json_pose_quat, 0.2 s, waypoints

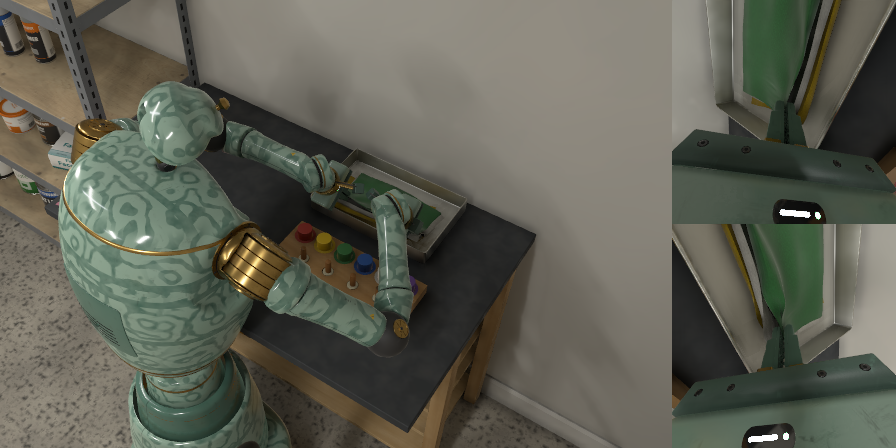R 570 -243 43, 57 8 -82, 81 11 58, 4. L 542 -46 44, 57 6 -82, -81 -10 -57, 3. Base. Camera -454 -910 1413, 49 44 -75, 67 -74 0
{"right": {"position": [0.570, -0.243, 0.043], "rotation": [0.200, 0.627, 0.718, 0.226], "gripper": 0.004}, "left": {"position": [0.542, -0.046, 0.044], "rotation": [0.223, -0.713, 0.633, -0.201], "gripper": 0.003}, "base": [0.000, 0.000, 0.000]}

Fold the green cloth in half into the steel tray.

{"right": {"position": [0.569, -0.243, 0.041], "gripper": 0.006}, "left": {"position": [0.541, -0.046, 0.043], "rotation": [0.222, -0.713, 0.634, -0.201], "gripper": 0.006}}
